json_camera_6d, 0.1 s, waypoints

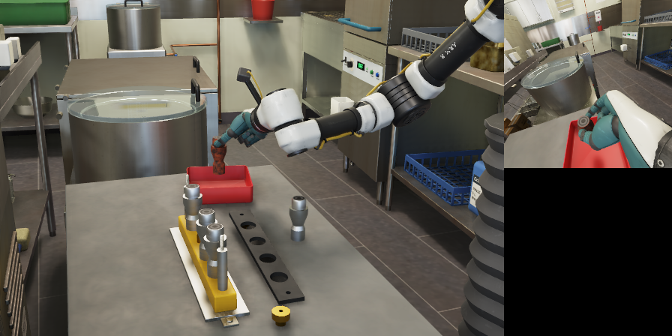R -71 -64 1379, -75 53 39, 23 -34 91, 11, tips 15 29 124, 15 66 125, 7 45 63, -10 43 56, -22 42 51. Base. Camera 538, 0 -94 -34
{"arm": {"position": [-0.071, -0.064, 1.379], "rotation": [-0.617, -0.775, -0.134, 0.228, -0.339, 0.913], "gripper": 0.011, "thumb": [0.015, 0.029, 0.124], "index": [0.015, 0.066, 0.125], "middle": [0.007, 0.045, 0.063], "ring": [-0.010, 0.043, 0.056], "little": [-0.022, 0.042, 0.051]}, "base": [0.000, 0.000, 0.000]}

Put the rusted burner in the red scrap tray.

{"arm": {"position": [-0.071, -0.065, 1.378], "rotation": [-0.618, -0.774, -0.140, 0.219, -0.340, 0.914], "gripper": 0.000, "thumb": [0.018, 0.046, 0.119], "index": [0.017, 0.047, 0.119], "middle": [0.007, 0.045, 0.063], "ring": [-0.010, 0.043, 0.055], "little": [-0.021, 0.042, 0.051]}, "base": [0.000, 0.000, 0.000]}
